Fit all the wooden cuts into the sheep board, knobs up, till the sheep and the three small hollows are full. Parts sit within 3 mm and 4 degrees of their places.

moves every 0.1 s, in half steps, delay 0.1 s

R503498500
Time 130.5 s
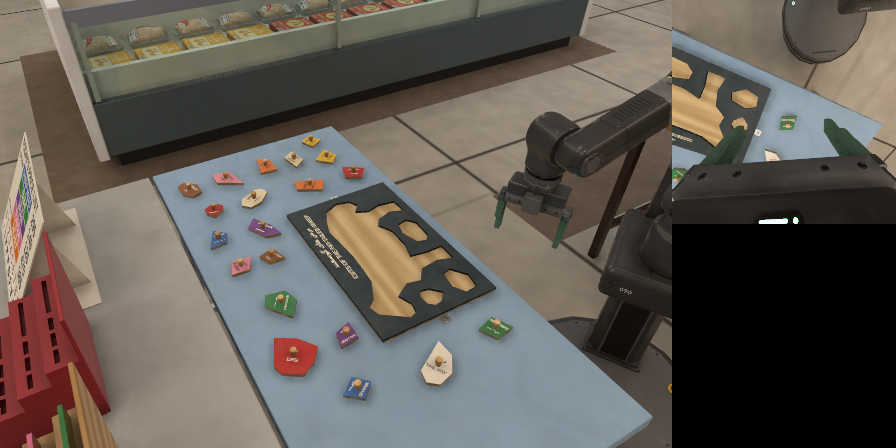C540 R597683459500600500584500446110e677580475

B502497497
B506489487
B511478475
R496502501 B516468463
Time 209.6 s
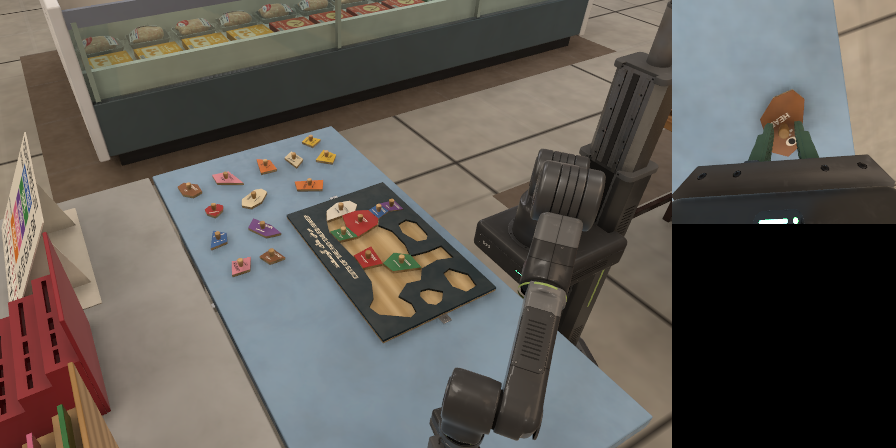C540 R547733358500600500528500404028e594632426

R500498503
R500498503500500500472
hold
hold
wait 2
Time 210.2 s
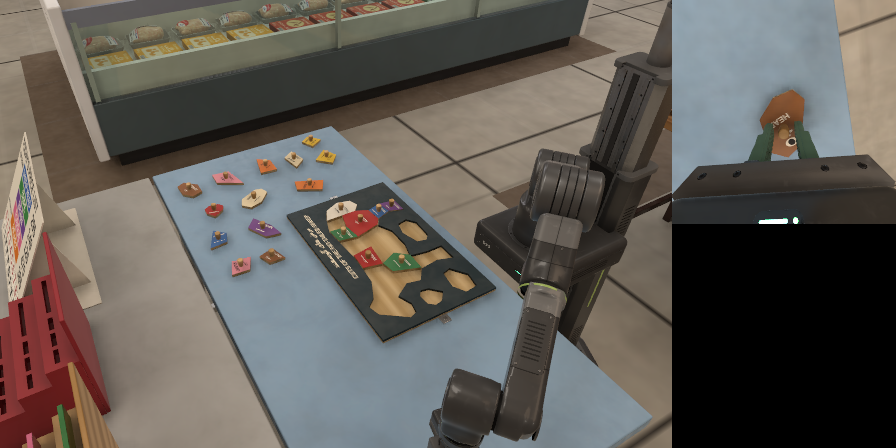C540 R547733358500600500528500404020e594633426

hold
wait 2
R501474504
R501452510
R495438538500504500500
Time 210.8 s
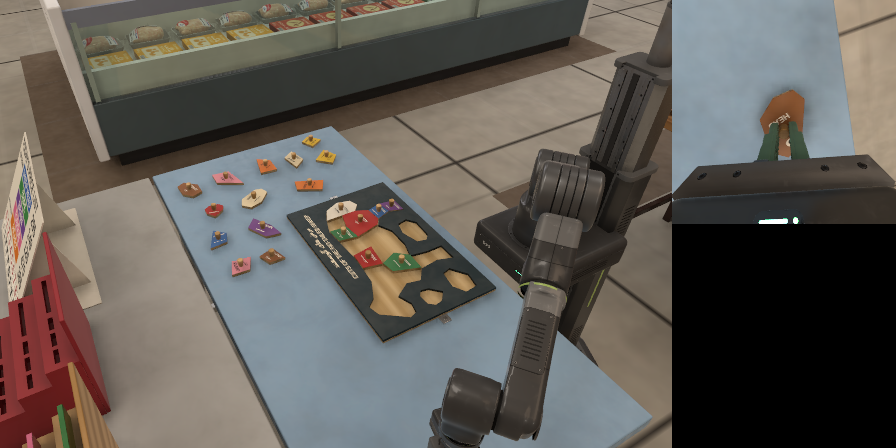C540 R547729358500600500528500404013e595629428

R490438568500506500500
R485450592500508500500
R486468604500508500500
R483482610500510500500
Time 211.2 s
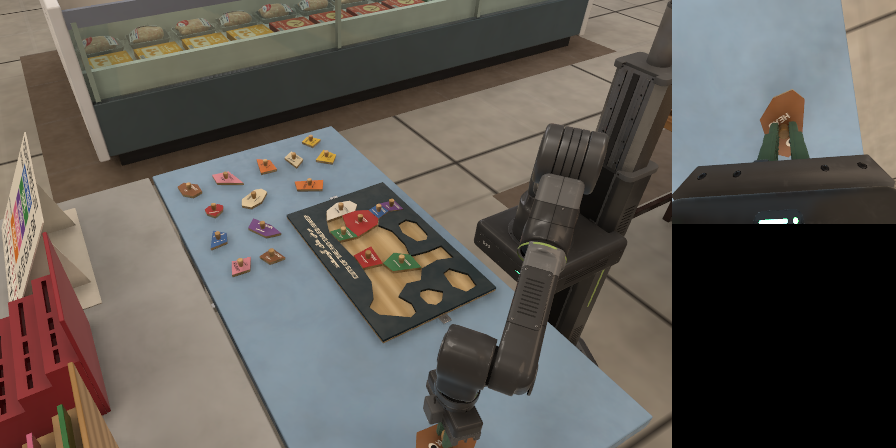C540 R544719373500600500523500403013e594614440

R483488610501510499500
R483494610501510499500
R483496610500510500500
R484498611501510501500
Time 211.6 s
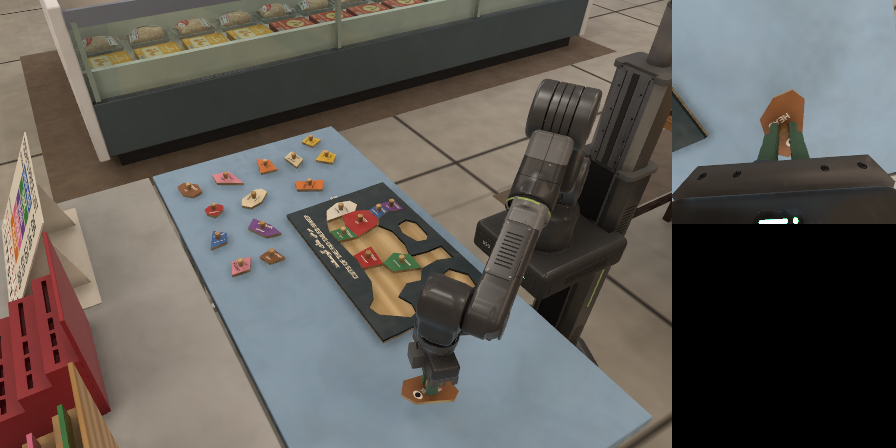C540 R540717397500600500516500401013e593603453

R484498611503508500500
R483498610501508499500
R483498610500510500500
R483498610500510500500
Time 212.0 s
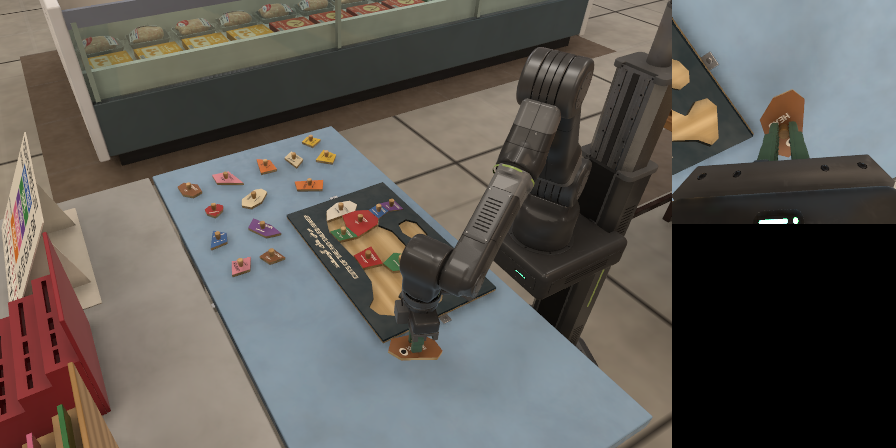C540 R536717421501600500509500400013e591596465

R483498610501510501500
R483504610501510501500
R484512606501510499500
R488528586501508499500
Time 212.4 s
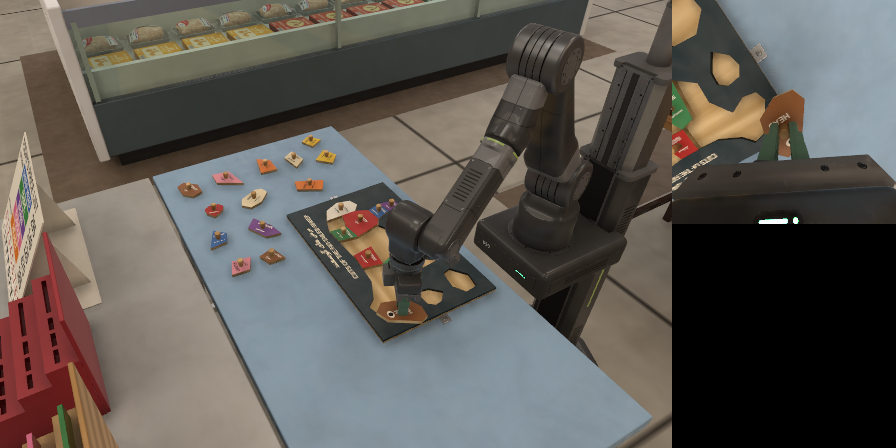C540 R532718444500600500501500400013e588592476

R493542562
R498542532501502501500
R498534510
R501520501
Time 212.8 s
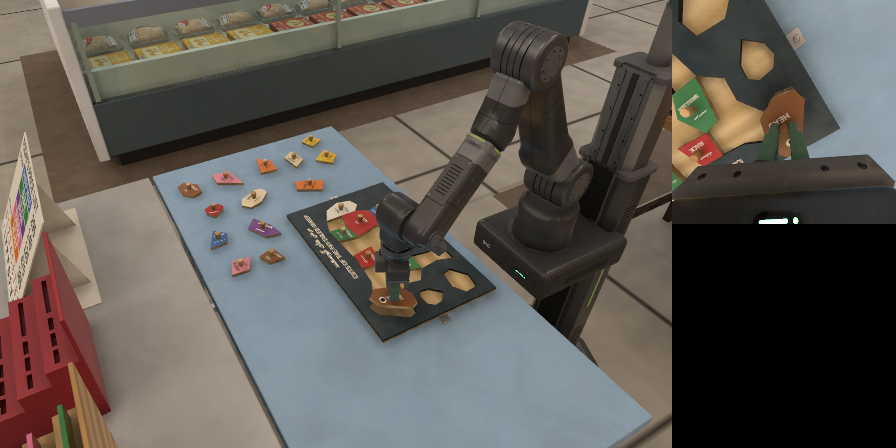C540 R530726455501600500498500400013e583595476

hold
hold
hold
hold
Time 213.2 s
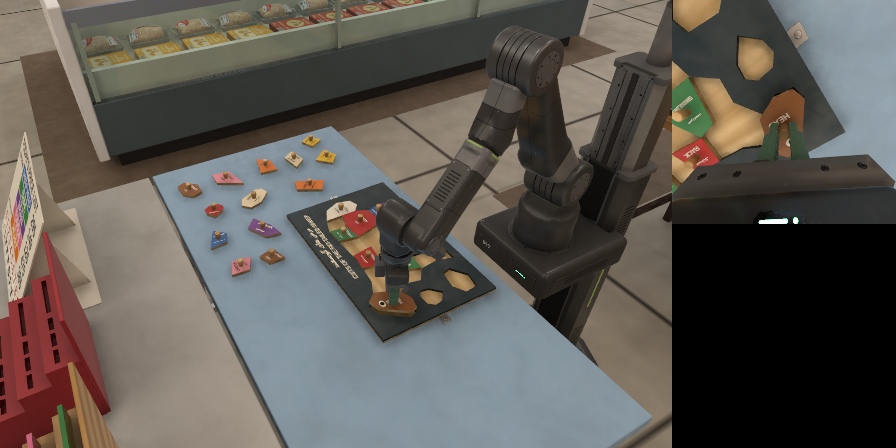C540 R530728455500600501498501400013e582595475

hold
hold
R501500499
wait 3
R501502501
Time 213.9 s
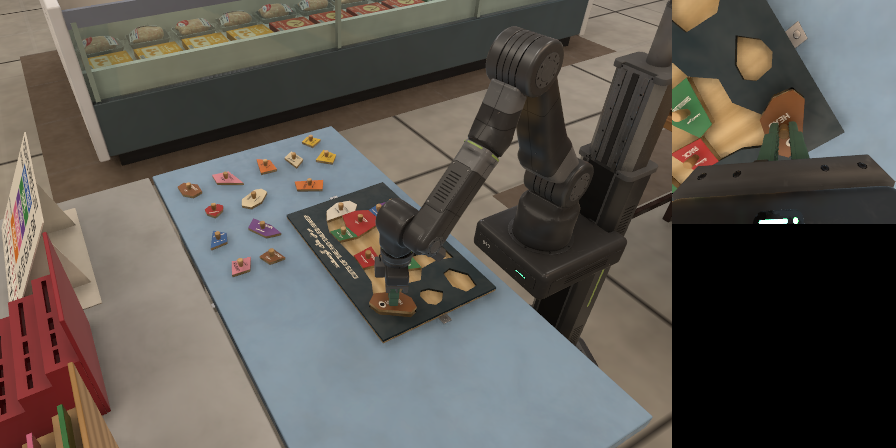C540 R530728455500600501498501400013e582595475

R501506501500502500500
R503510500
R503512500
R501512501
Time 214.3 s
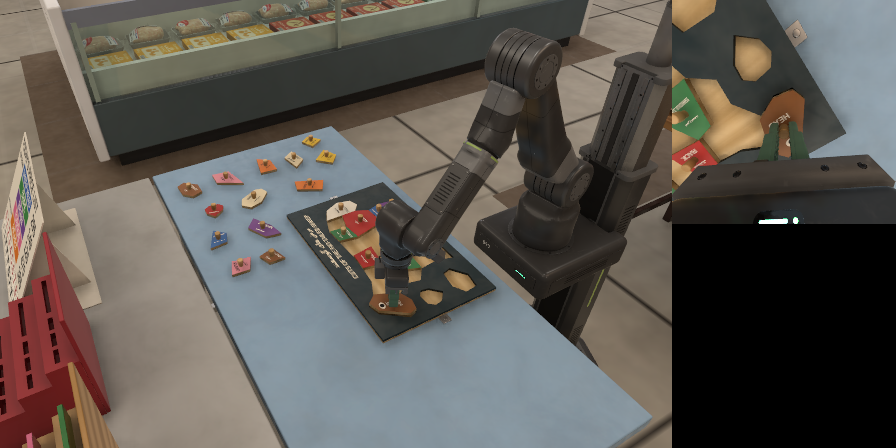C540 R530730455501600501497501400013e581597474

R501510501
hold
R500500500
hold
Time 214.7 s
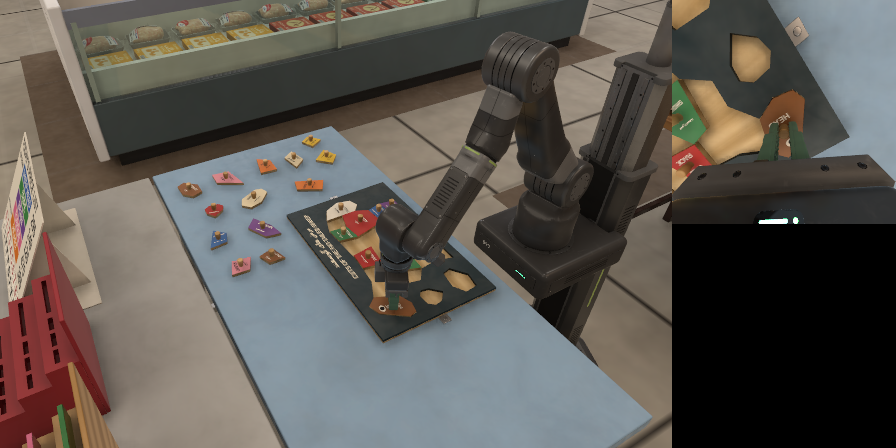C540 R530731455501600501497501400013e580597473

hold
R501500501500500500515
hold
hold
hold
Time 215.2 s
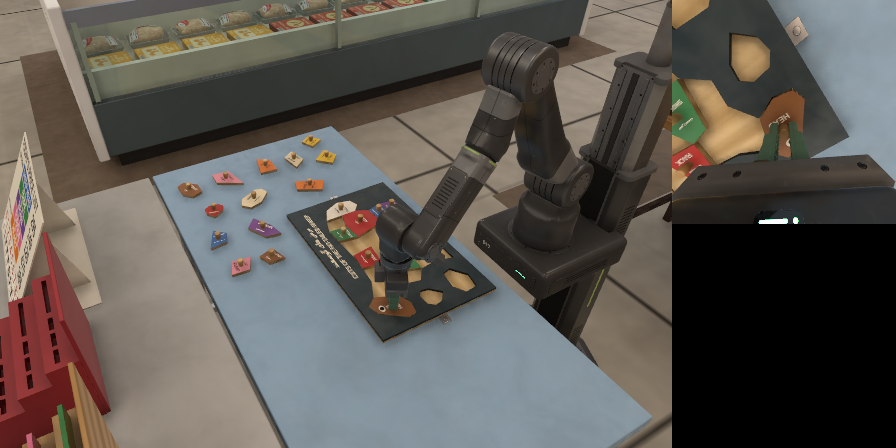C540 R530732455501600501497501400028e580597473

R501500501
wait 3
R501478501
R501456501
R501430501
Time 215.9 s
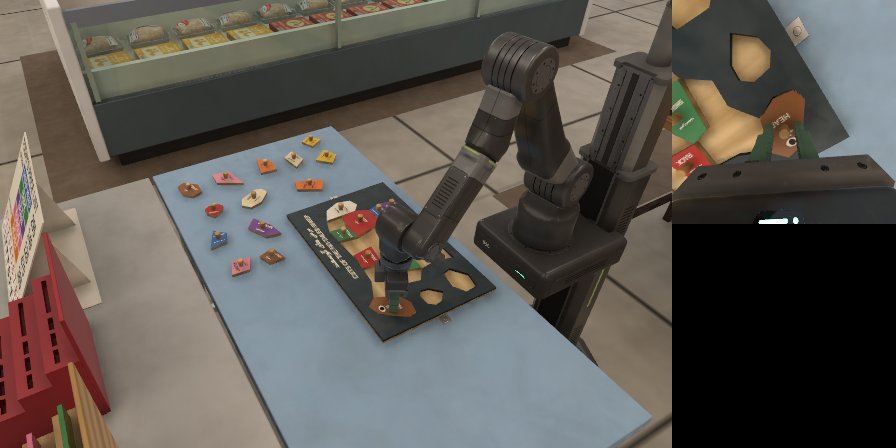C540 R530730455501600501497501400028e581597474

R501416501
R501416501
R500428500
R500446500
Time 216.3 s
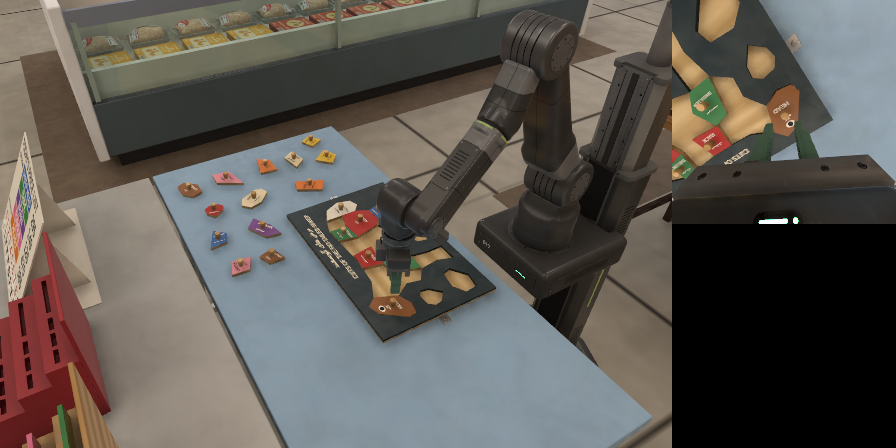C540 R530712455500600500497500400028e592588482

R501464501
R501480501
hold
hold
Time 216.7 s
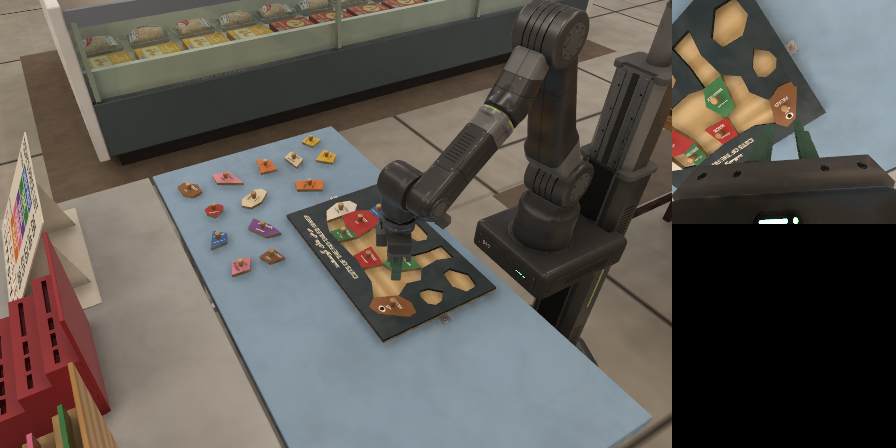C540 R530705455500600500497500400028e594587484

hold
B500498500
B500492500
B501484500
B501475500
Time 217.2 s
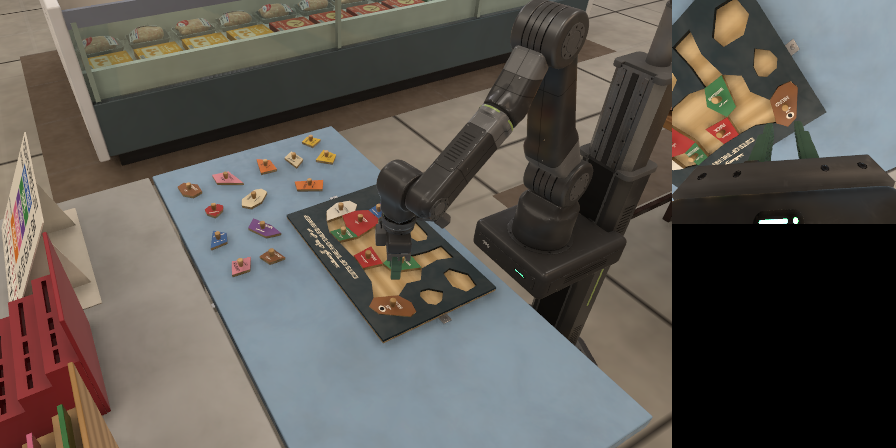C540 R529705456500600501497501400028e592587487

B501467500
B501459500
B502452501
B502446501
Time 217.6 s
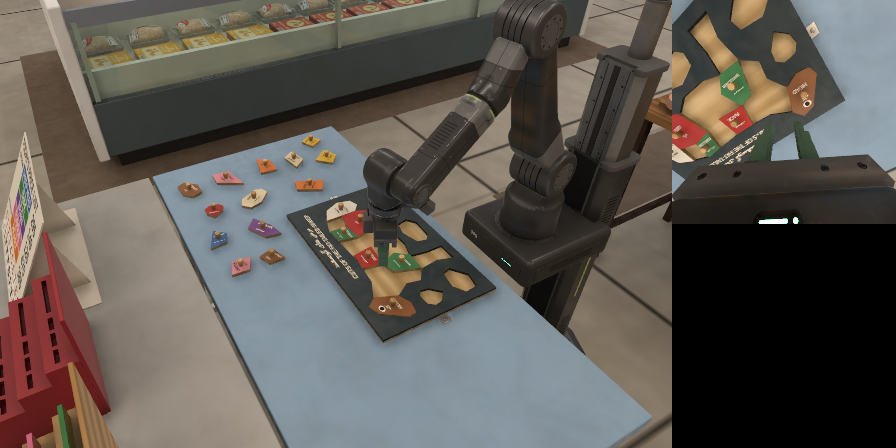C540 R521705470501600501497501400028e584587502

B502441500
B502437500
B502433501
B502431501
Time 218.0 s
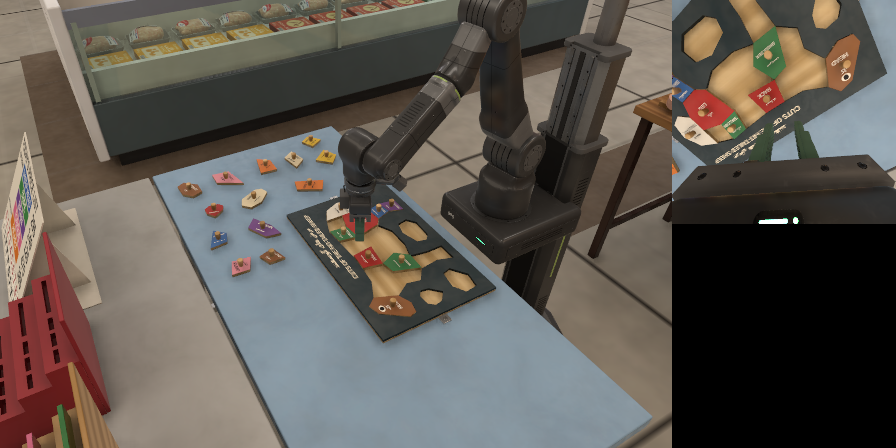C540 R508705493501600501497501400028e570587525

B503430500
B503430500
B502431501
B502433501
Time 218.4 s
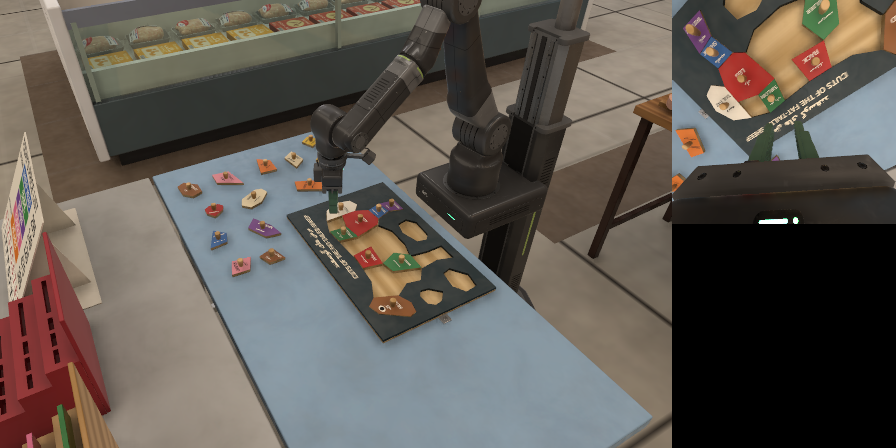C540 R492705519501600501498501400028e554587551

B502437500
B502441500
B502446501
B502452501
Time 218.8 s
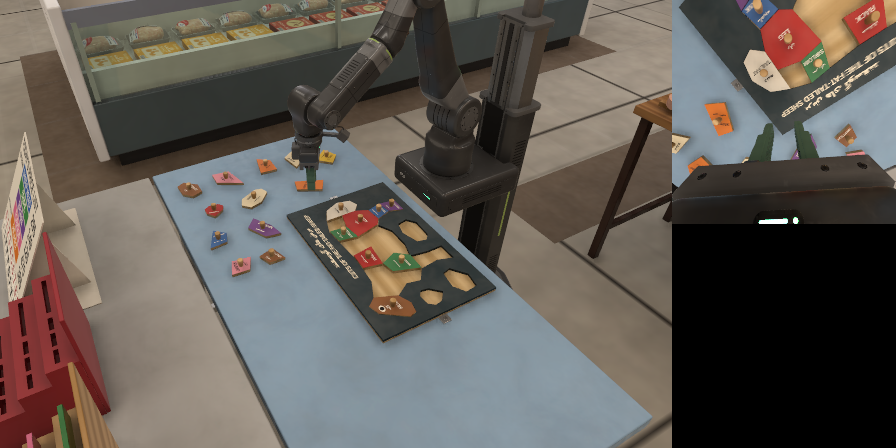C540 R479705542501600500498500400028e541587574

B502460500
B501467500
B501475500
B501483500
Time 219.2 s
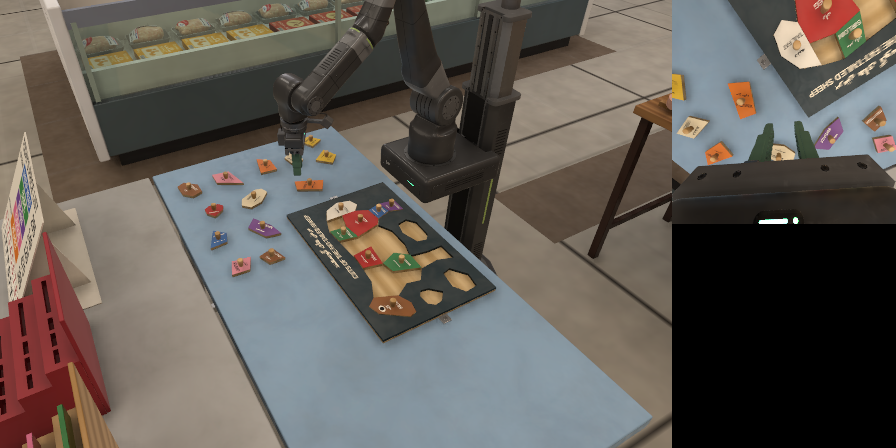C540 R470705556501600500498500400028e534587587

B500492500
hold
hold
hold
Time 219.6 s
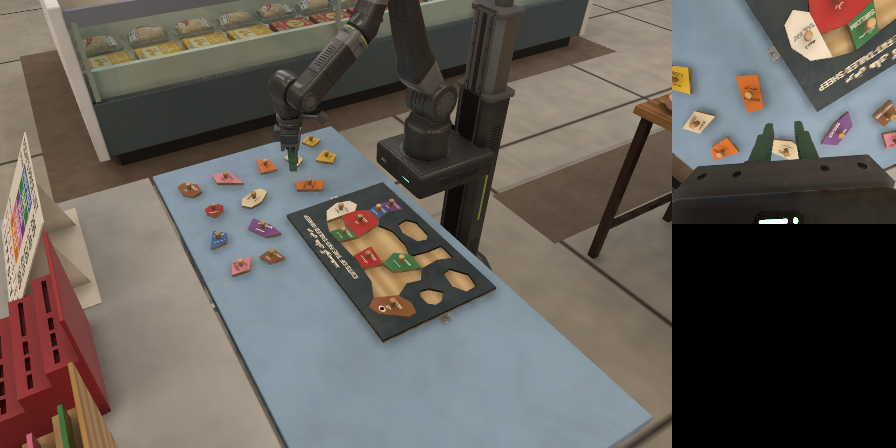C540 R469705559501600500498501400028e533587589

hold
R505498509500486500500
R509500516500470500500
R513500526500456500500
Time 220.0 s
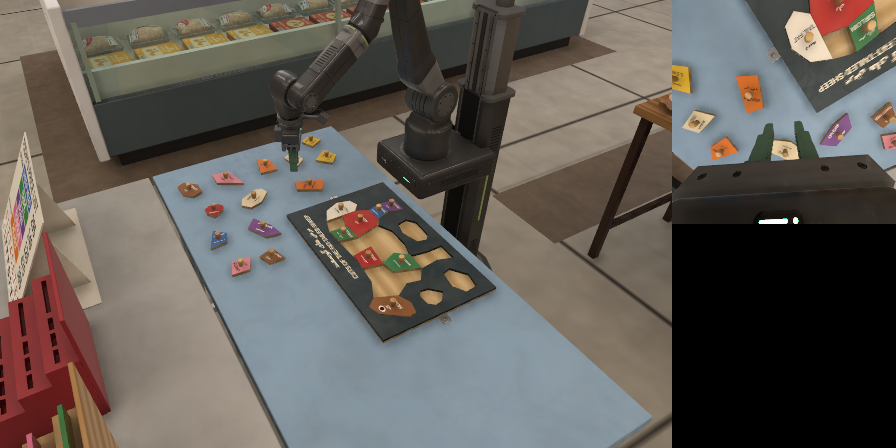C540 R470705560501600501505501400028e533586589

R515502530499446501500
R516506534499442501500
R517508536500440500500
R517512533500438500500
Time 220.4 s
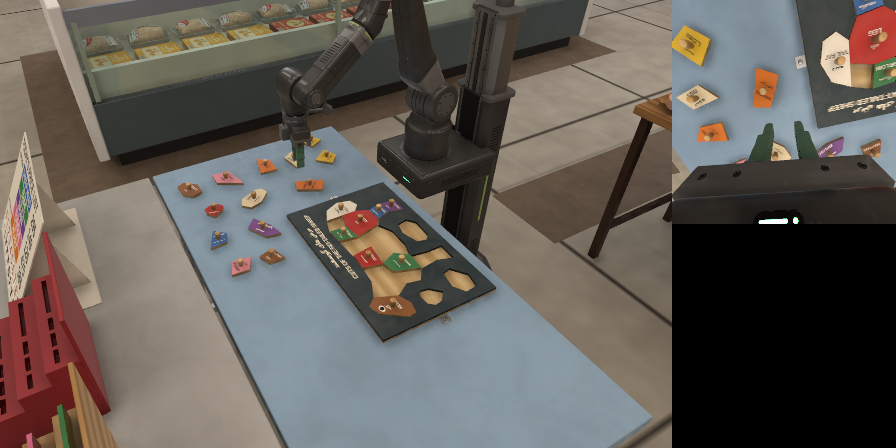C540 R473707567500600500544500410028e535584593

R517520533500438500500
R517530533500438500500
R517540533500440500500
R515554527500452500500
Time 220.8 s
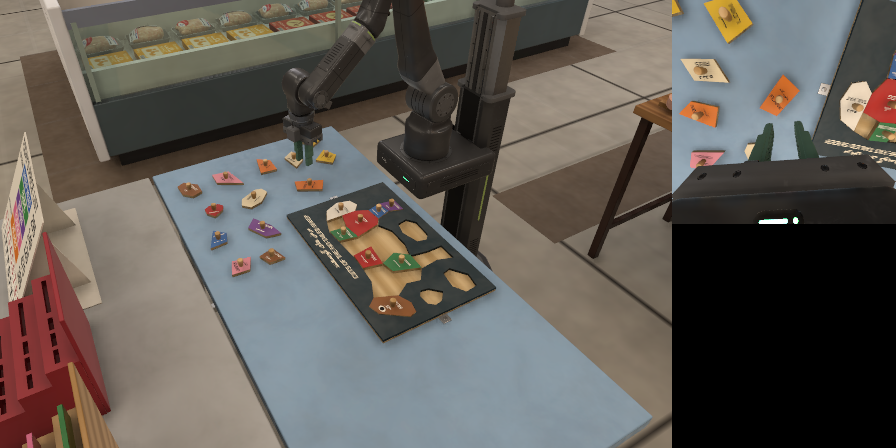C540 R476712574500600500580500440028e534585594

R511562520500464500500
R507556513500478500500
R503538506
R503518503500498500500
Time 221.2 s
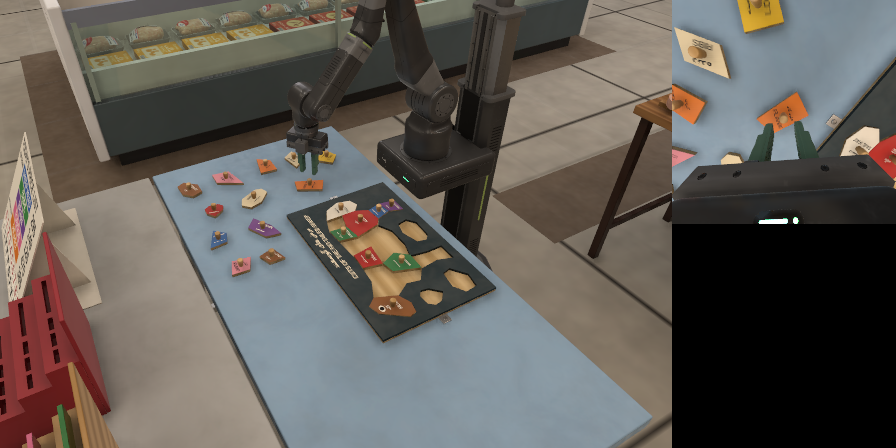C540 R478724577500600500592500460028e527589590

hold
R501500501
hold
R501502501
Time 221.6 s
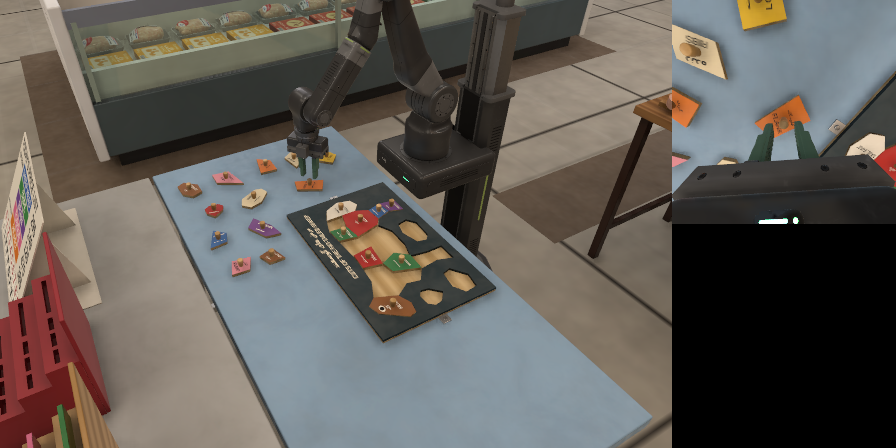C540 R478726578500600500592500461028e526589590

R500516500
R500532500
R500532500
R501524501
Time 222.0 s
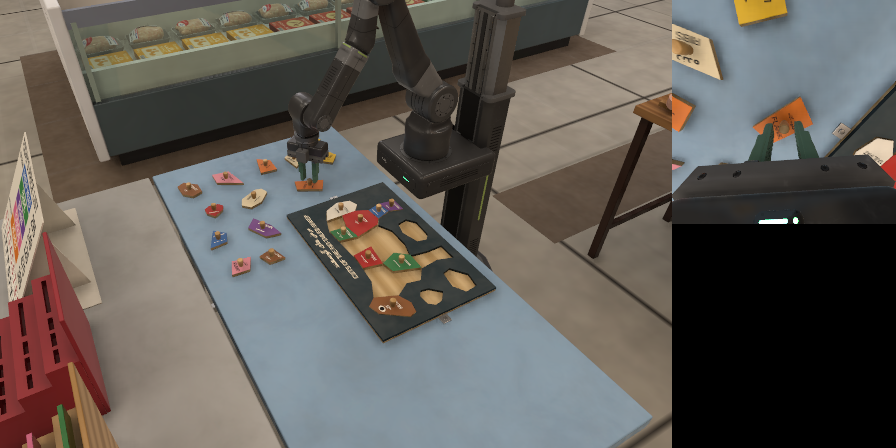C540 R478731577500600500592500461028e522592587

R503512500
hold
hold
R501498501500500500472
hold
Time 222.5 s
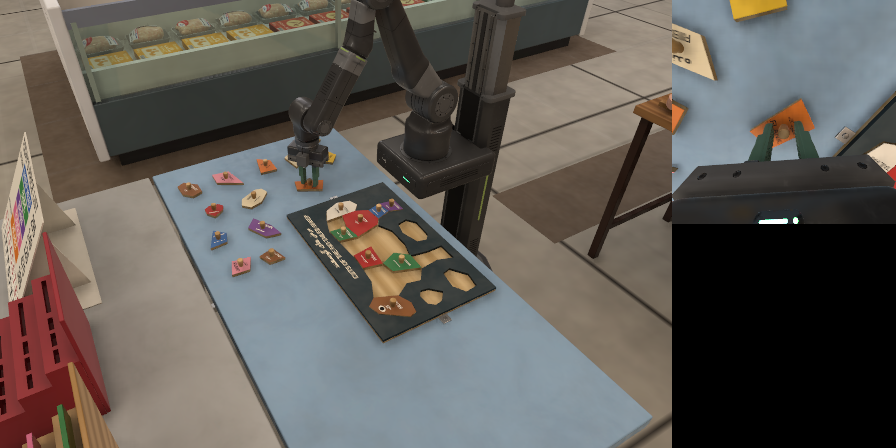C540 R478733577500600500592500461028e521593586

hold
hold
hold
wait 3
R501478501
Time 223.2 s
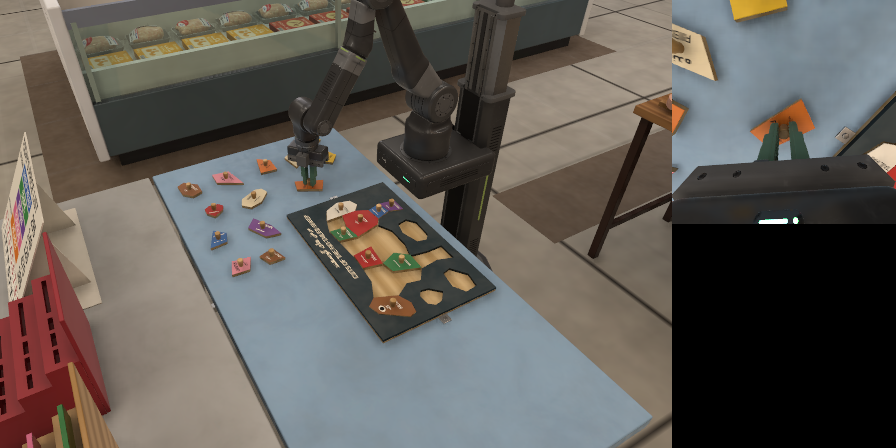C540 R478733577500600500592500461013e521593586

R504456496500506500500
R518444481500524500500
R529444464500542500500
R538456453500554500500
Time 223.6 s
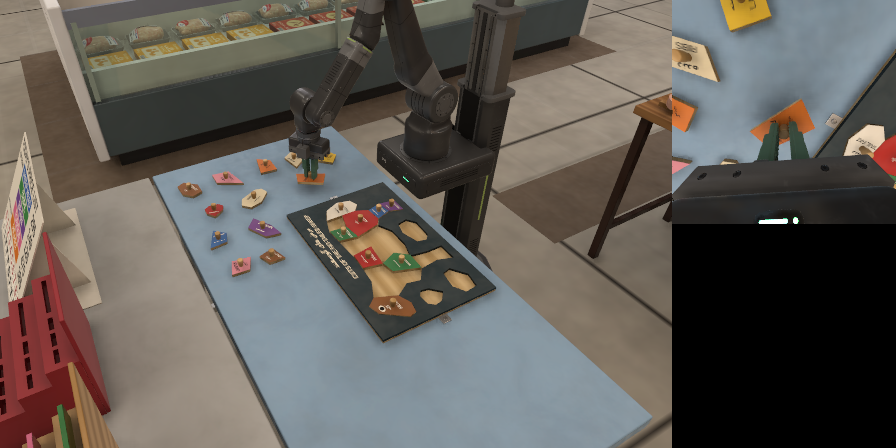C540 R481722573500600500584500446013e530587589

R540472449500558500500
R541482447500560500500
R543488449500562500500
R543492449500562500500
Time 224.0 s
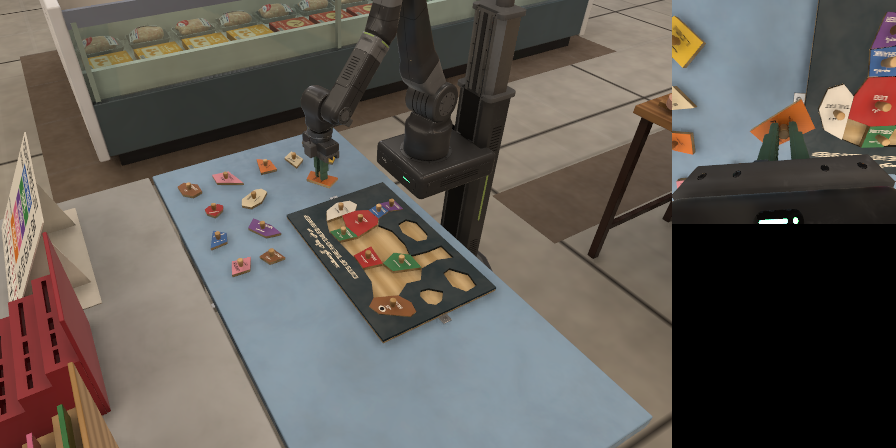C540 R490718562500600501551501414013e539585587

R540492449497560500500
R540494449497560500500
R540496449499560499500
R541498447500560500500
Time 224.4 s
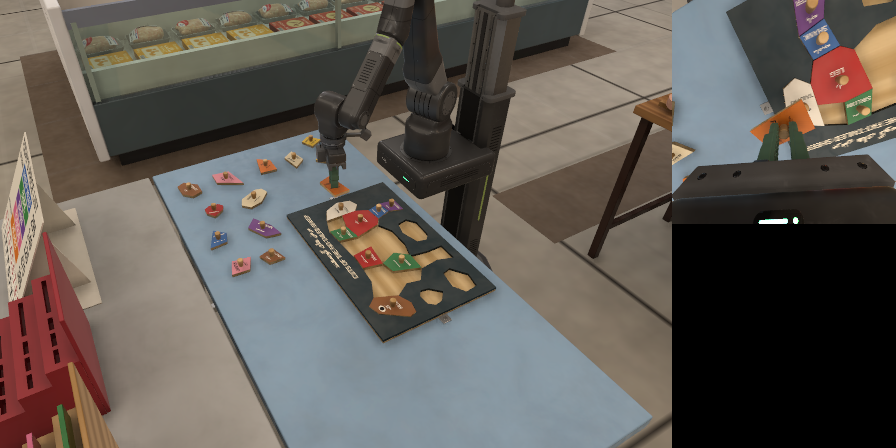C540 R498717551500600500509500400013e544585584

R541500447499562501500
R541500450497562500500
R541498450499560499500
R540498449499560499500
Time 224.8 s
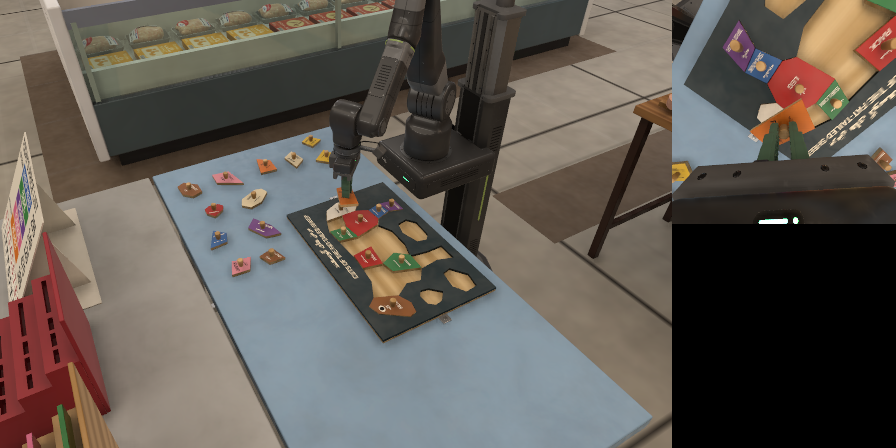C540 R507717539500600500463500407013e548585579

R540500449500562500500
R541502450500562500500
R541504450497560500500
R540508449497560500500
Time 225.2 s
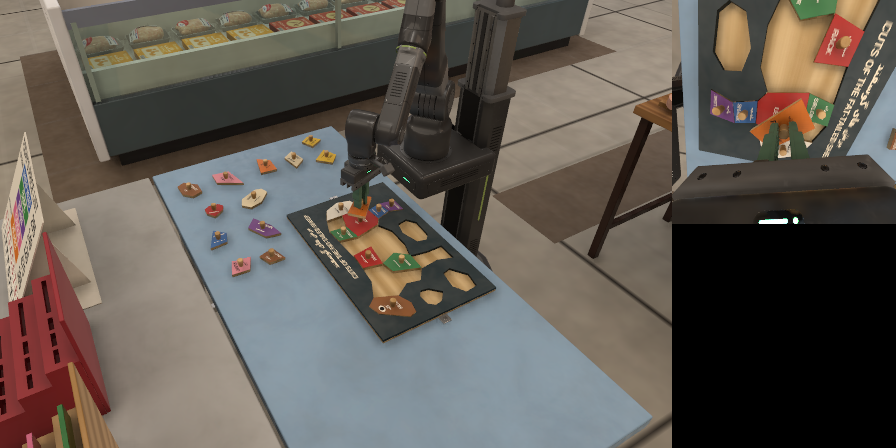C540 R516717528499600500426500433013e552587574

R538514450500558500500
R534528460500550500500
R525538471497536500500
R512540486499520499500
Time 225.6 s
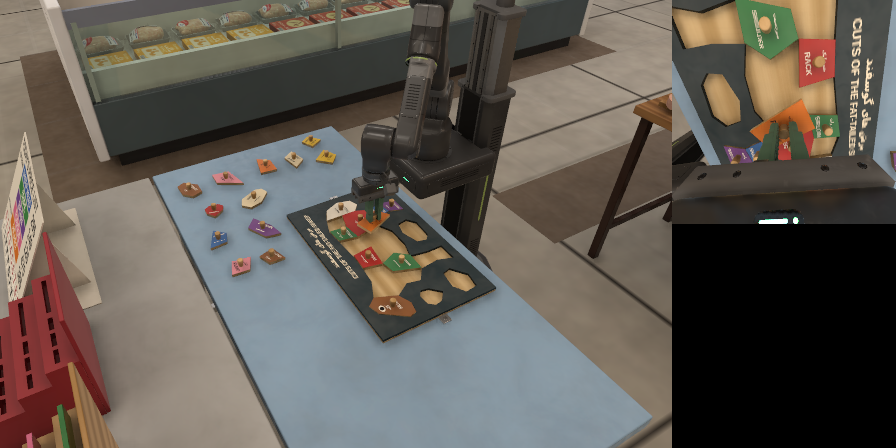C540 R523723518499600500407499464013e554591565

R503532497
R500518503
R500504503499500501500
hold
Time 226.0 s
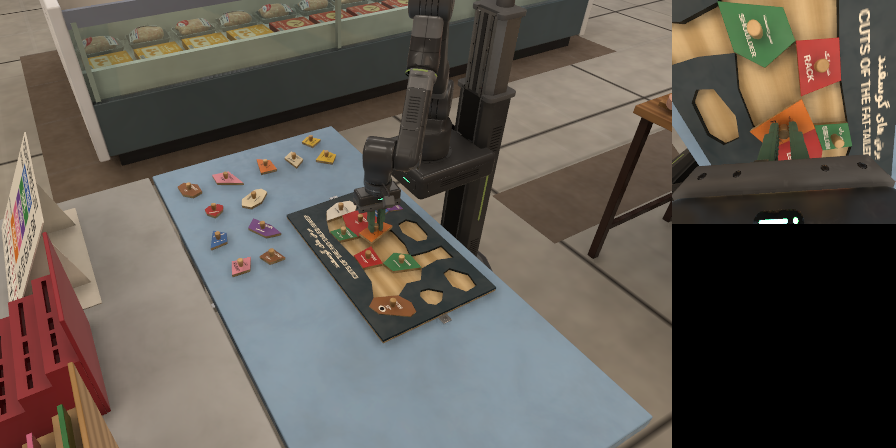C540 R524728518500600500406500467013e554593561

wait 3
R500498503
R498498504
hold
hold
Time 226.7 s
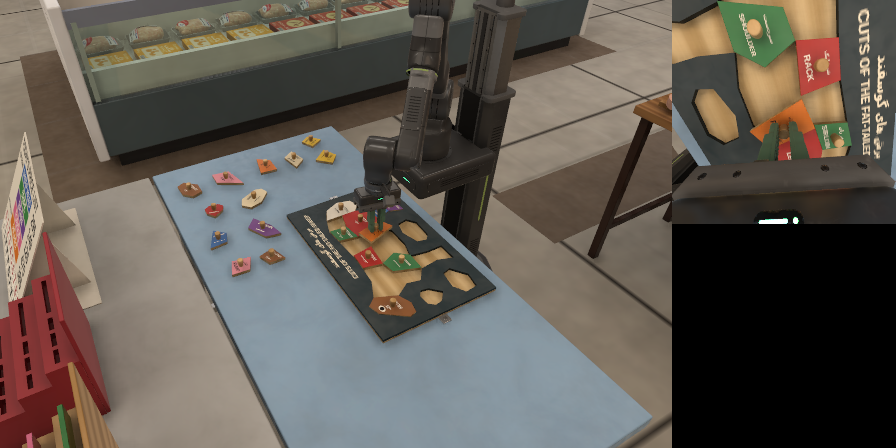C540 R524728518499600500406499467013e554593562

hold
R501502501
R500506500
R500510500
R499512501
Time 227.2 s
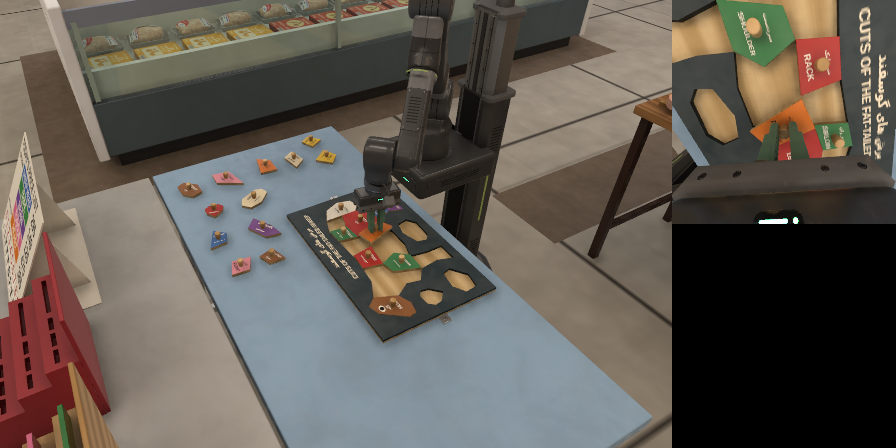C540 R524729518499600500406499467013e553594560

R500512503
R500510503
hold
hold
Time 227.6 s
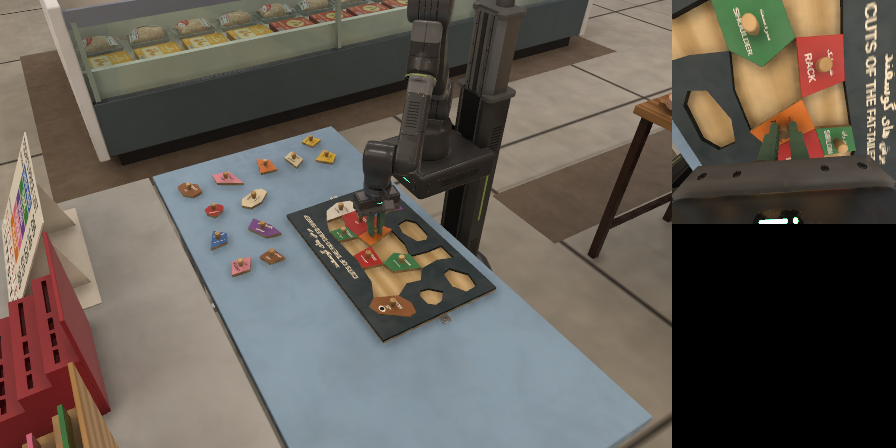C540 R523731518499600500406499467013e553595559

R500500503500500500515
hold
hold
hold
hold
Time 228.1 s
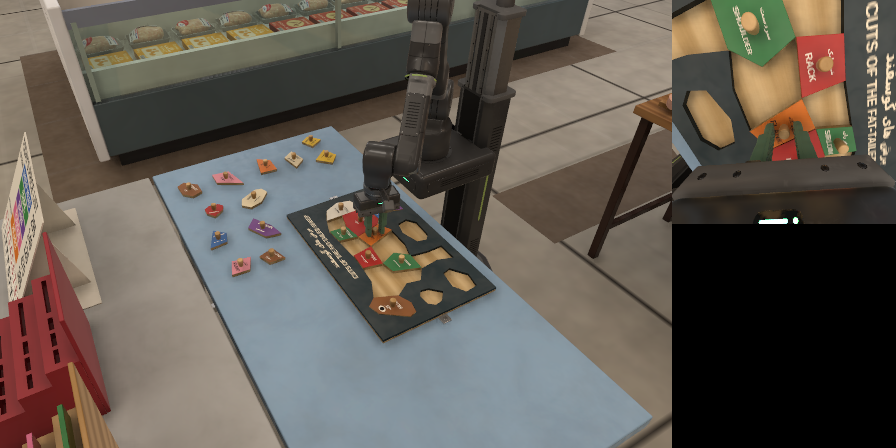C540 R523732518500600500406500467028e553595559

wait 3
R501478501
R494458500500498500500
R469450493500488500500
R440456486500476500500
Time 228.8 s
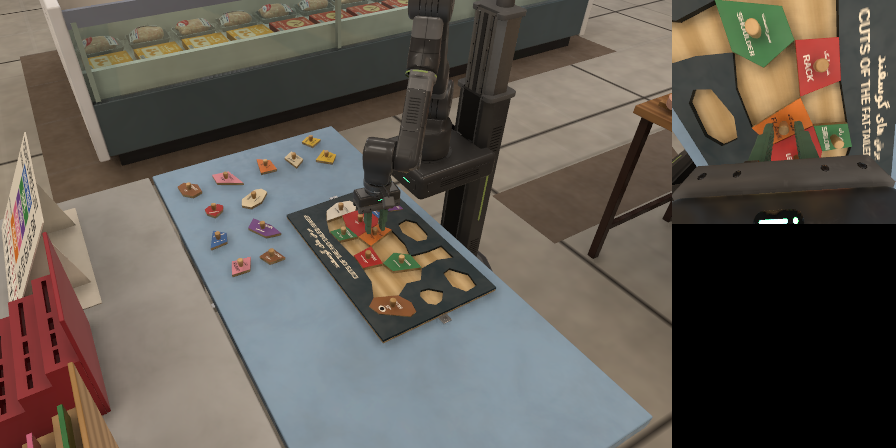C540 R522726518499600500406499466028e553592563

R419472481500468500500
R410486478500466500500
R409496476500464500500
R409498476500464500500
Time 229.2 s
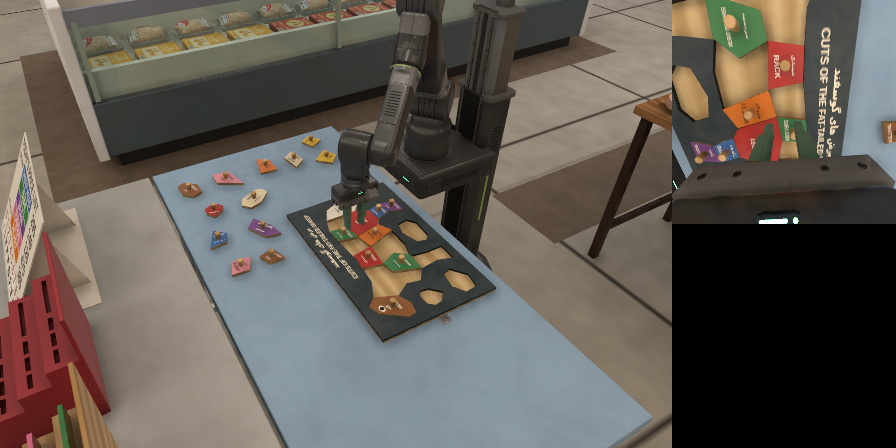C540 R505721512500600500417500444028e543596561

R407498477500464500500
R407498477500464500500
R410500478500464500500
R410500478499466501500
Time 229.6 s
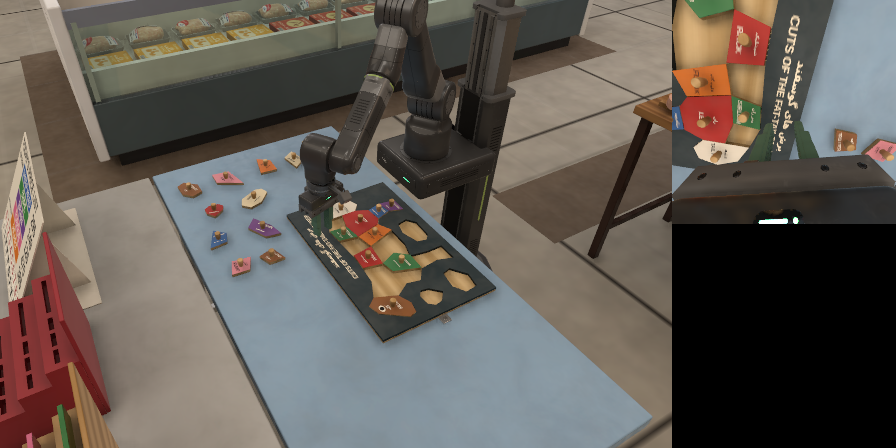C540 R484721507501600500435501424028e532603557

R410500478499466501500
R411500479500466500500
R421508481501468501500
R435514484500474503500
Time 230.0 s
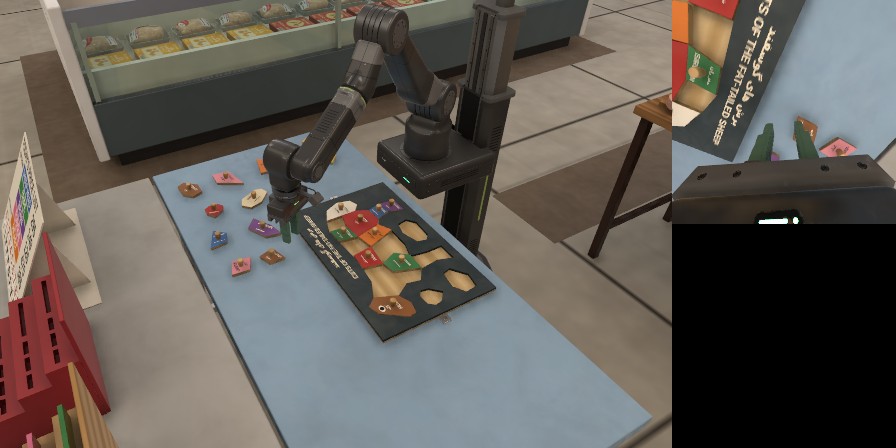C540 R465721501501600500457501410028e521613552

R458518490499484501500
R477520497500492500500
R492514500500496500500
hold
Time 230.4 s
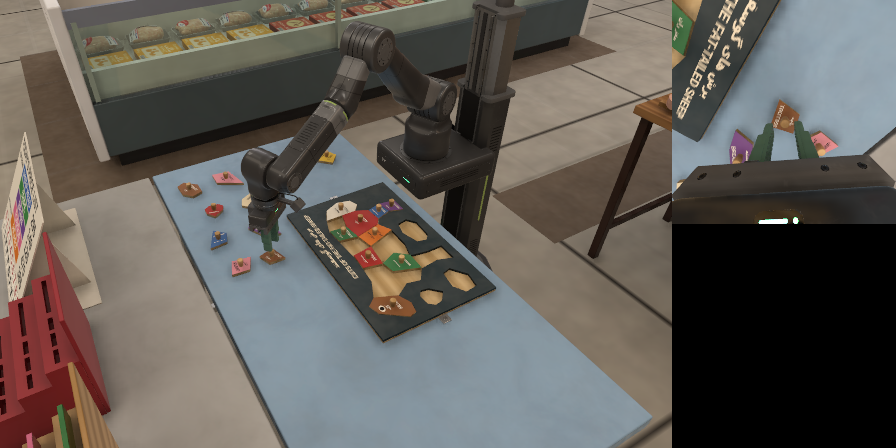C540 R457726499500600501468501405028e517619550

hold
hold
hold
hold
R500516503
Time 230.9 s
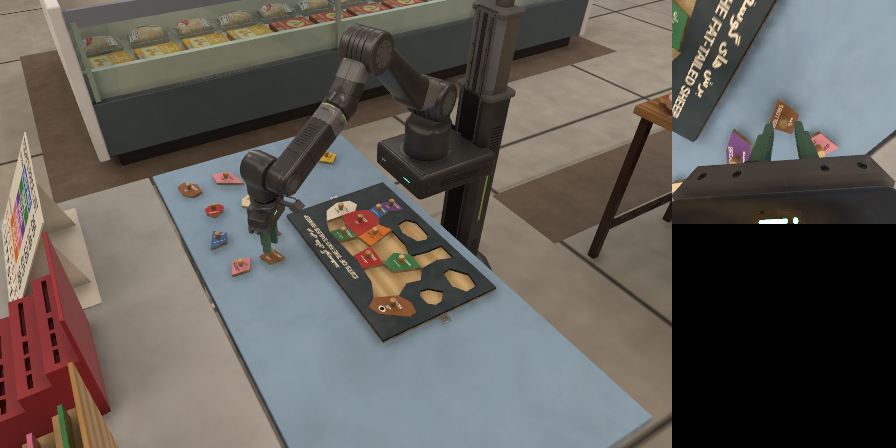C540 R456726499500600500468500405028e517619550

R500532503
R500534503
R501522501
R501510501
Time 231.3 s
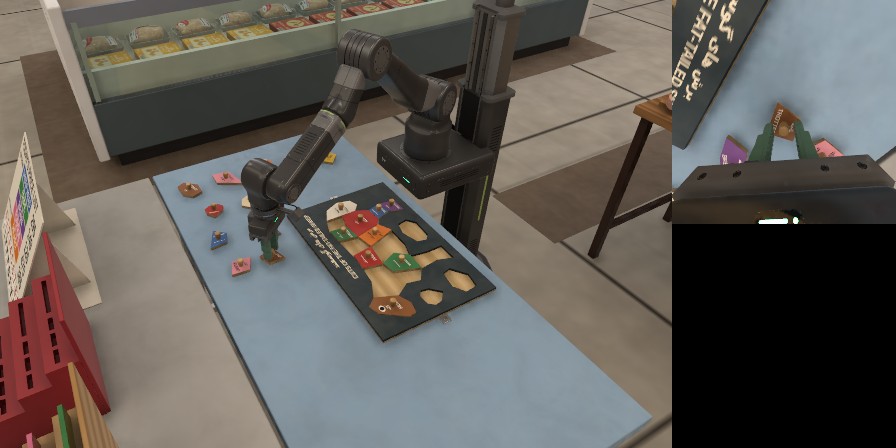C540 R456732499500600501468501405028e515622548

hold
hold
R500498503499500501472
hold
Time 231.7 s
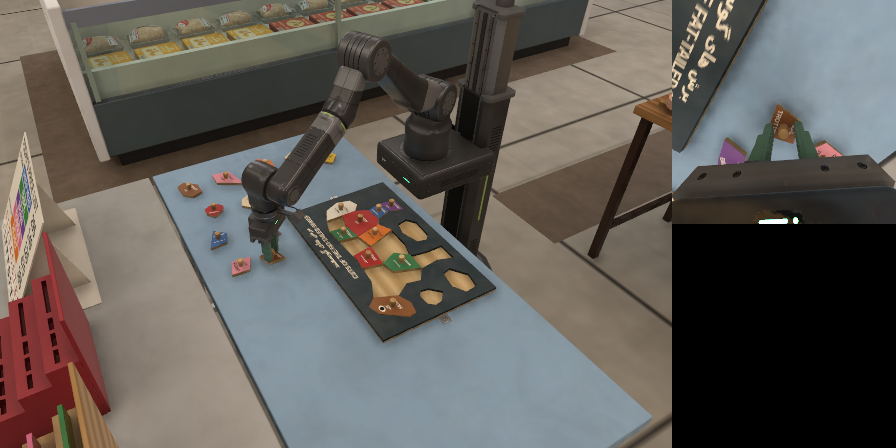C540 R456733499500600500468500405028e515622548

R501498501500500500500
R501498501
hold
hold
R503476503
